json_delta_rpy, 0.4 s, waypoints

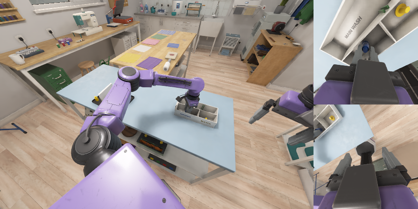R 481 -91 299, 0 0 -100, 0 -100 0, 94. L 561 216 56, 0 0 -100, -61 -80 0, 23. Base. Head 45 48. Camera 106 55 600, 48 47 -75, 70 -71 0

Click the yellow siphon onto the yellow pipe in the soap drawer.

{"right": {"position": {"x": 0.0, "y": 0.0, "z": -0.1}}, "left": {"position": {"x": -3.2, "y": 22.7, "z": 42.7}, "rotation": {"roll": 0.0, "pitch": 0.1, "yaw": -0.5}}}
